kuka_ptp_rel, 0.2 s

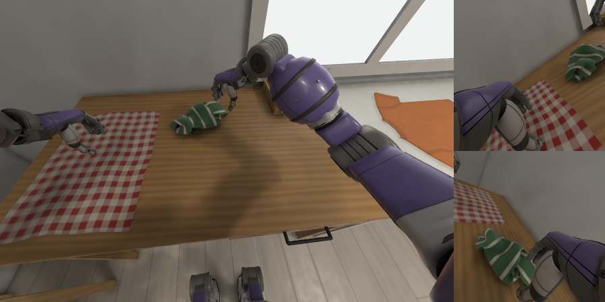R joints 84 25 -44 92 49 -72 8, 621 -44 934, 11 8 -99, 79 60 14, 53, tips 15 14 124, 21 81 126, 4 83 125, -13 82 122. L joints 53 85 -29 124 56 -53 44, 486 334 930, 11 -3 -99, -99 3 -11, 54, tips 15 -12 124, 21 -81 125, 4 -82 125, -13 -82 122. Torso joints 390. Base. Head -6 54. Camera 172 -7 1259, 59 -6 -81, -10 -99 0

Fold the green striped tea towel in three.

R: PTP_REL {A1 1.78, A2 -2.25, A3 -1.11, A4 -7.24, A5 2.71, A6 1.59, A7 -6.44}
R: GRIP(54.2)
L: PTP_REL {A1 8.67, A2 -16.09, A3 -3.76, A4 -0.81, A5 -10.77, A6 -18.58, A7 6.44}
